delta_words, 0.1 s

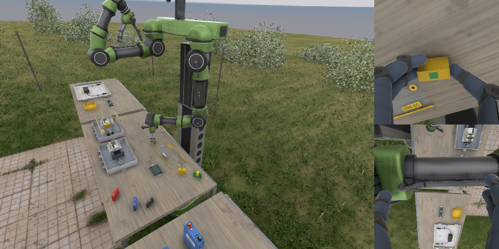R -355 168 1267, 0 100 0, -75 0 -66, 126, tips 0 -75 146, 12 74 147, -12 74 147. L -233 879 1154, 0 100 0, -7 0 100, 34, tips 0 25 144, 12 -23 145, -12 -30 147. Base. Camera 1800, 2 54 84, 100 -4 0

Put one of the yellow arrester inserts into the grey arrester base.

R right 0 L left 7 up 12 near 6 cw 8 close 17t500492498i500504500m500512497 B500500500
